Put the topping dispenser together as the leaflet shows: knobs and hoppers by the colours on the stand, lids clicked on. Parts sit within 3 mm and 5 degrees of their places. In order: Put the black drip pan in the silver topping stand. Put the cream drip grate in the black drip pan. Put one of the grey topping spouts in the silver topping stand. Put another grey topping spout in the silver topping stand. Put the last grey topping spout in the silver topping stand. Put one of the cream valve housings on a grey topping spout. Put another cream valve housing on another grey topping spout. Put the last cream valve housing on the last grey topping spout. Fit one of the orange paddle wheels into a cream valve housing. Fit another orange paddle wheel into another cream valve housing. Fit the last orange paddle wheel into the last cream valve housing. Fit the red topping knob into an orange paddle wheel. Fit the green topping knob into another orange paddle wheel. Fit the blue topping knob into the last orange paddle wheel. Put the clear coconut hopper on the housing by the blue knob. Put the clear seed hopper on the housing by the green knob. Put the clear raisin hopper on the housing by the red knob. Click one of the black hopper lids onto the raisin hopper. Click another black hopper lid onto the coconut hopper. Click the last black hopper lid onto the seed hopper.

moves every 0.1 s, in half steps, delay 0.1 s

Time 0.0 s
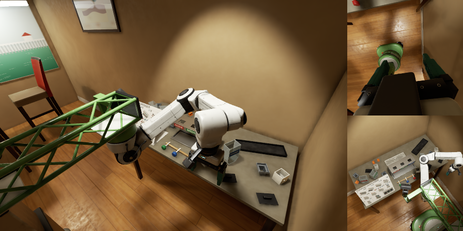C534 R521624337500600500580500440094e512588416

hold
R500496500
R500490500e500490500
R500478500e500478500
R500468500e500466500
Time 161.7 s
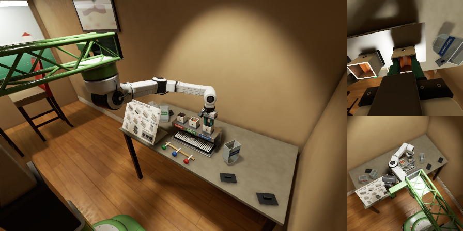C534 R548670466500600500579500438029e469595484

hold
hold
R500494500
R500478500e501482504
R498466500500500500503e498474508
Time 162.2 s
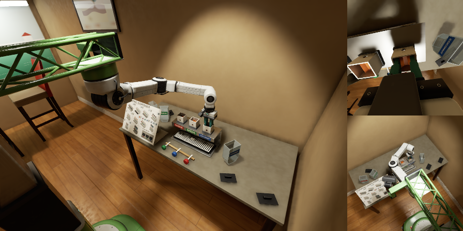C534 R548669466500600500579500438027e470593485

R498464500
R500474500
R500486500
hold
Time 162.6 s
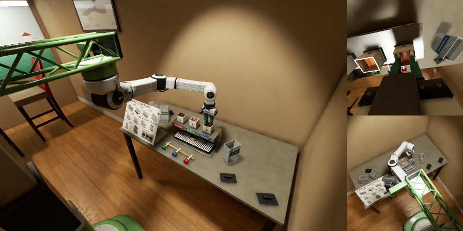C534 R548663466500600500579500438030e469590486

hold
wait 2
R491480488500500500527
R478464470
R456472444500502500500
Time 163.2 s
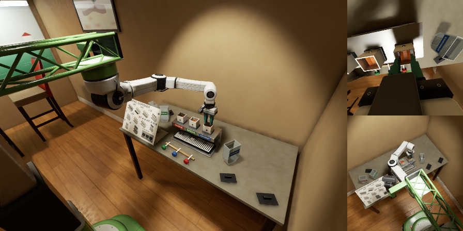C534 R547662465500600500579500438030e469589486

R436496421e474500514
R427524415500502500500e475514511
R426544423500502500500e476526507
R431568437e477538503
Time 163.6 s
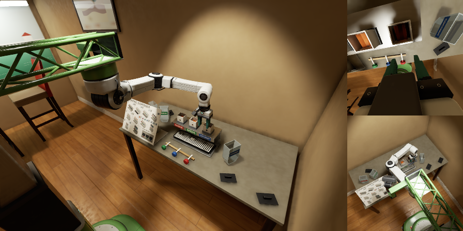C534 R534661448500600501578500437056e462591489

R436584450500502502500
R440594459
R441598464500502500500
R443598464e476554490
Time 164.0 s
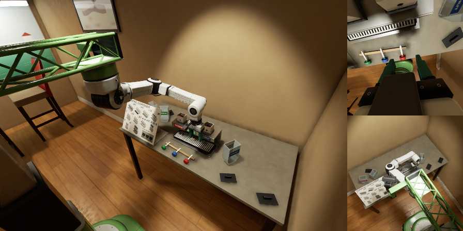C534 R520679438500600501577500436057e457603488

R442596466500504500500e478550489
R448586469e480548487
R455574473e483544486
R468554480e486532489
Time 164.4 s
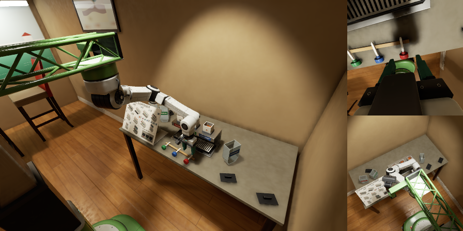C534 R510697432500600501576500435057e454611486

R478536487e492520492
R489518493
hold
hold
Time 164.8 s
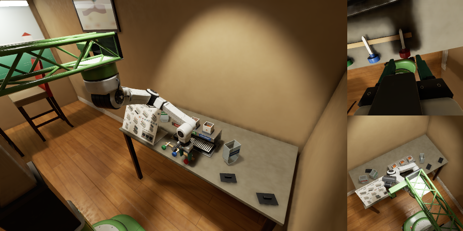C534 R505706429500600501576500435057e452616484

hold
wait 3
R500518500498502500500
R500536500
R500548500
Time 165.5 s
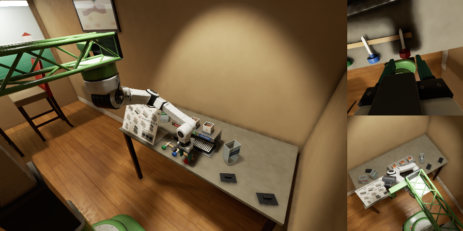C534 R505707429500600500575500434057e452616484

R500548500
R500540498
R500528500
R500514500
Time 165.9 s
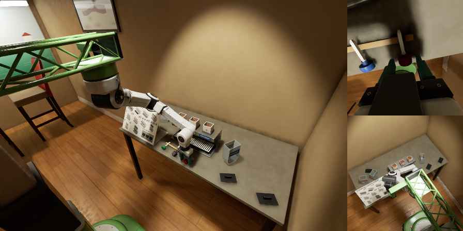C534 R505717429500600500575500434057e451622480

Re506496499
hold
hold
hold
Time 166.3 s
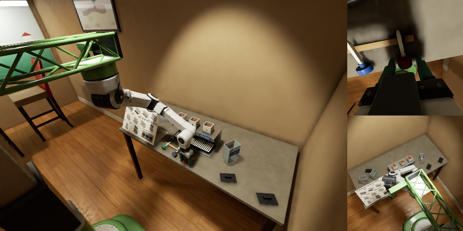C534 R505719429500600500575500434057e452622480

R500500500500500500469
hold
hold
hold
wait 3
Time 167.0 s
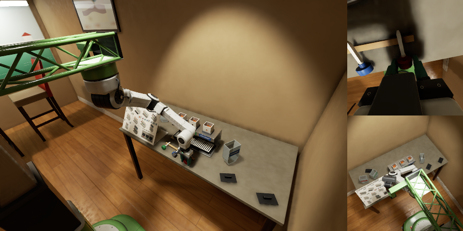C534 R505719429500600500575500434036e452622480

hold
R500484500
R500458500
R499426504
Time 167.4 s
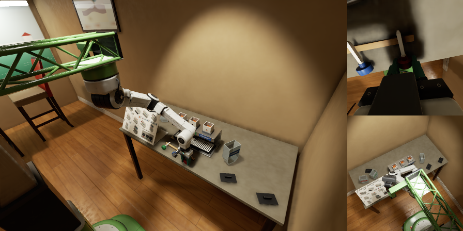C534 R505718429500600500575500434035e452621481

R496402507500498500500e497450532
R490396524e485438540
R480404551500498502500e463434545
R470422575500498502500e438436547
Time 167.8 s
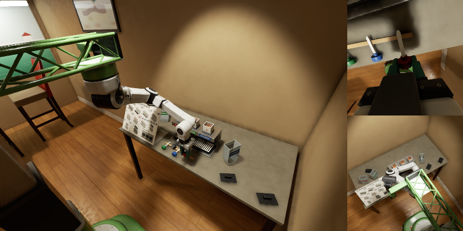C534 R504697433501600500576499435035e447608490

R462438592500498502500e422438543
R460446600500498500500e416440536
R460450600500498500500e415440529
R460450600500498500500e415444521
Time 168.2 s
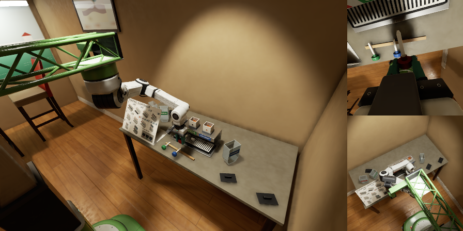C534 R496684452500600500577500436035e430595498

R462450600500496500500e421444514
R464458594
R466472584
R475492562502498500500
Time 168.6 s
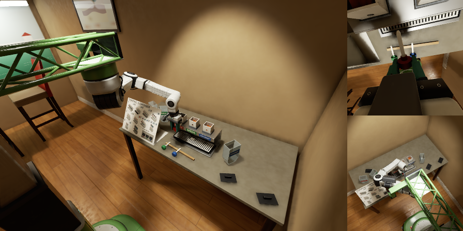C534 R489675470500600499578499438035e417587500

R488514532
R498522510
hold
hold
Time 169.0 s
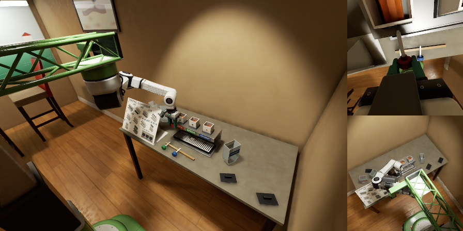C534 R486676479500600500579500438035e412587499

hold
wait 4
R500500502
R503500505498500501500
R506500508
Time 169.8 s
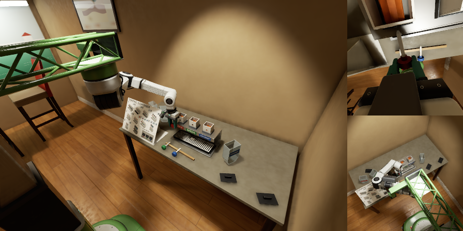C534 R486676479500600500579500438035e412587499

R508500508
R506500508
R506500508
R508500508
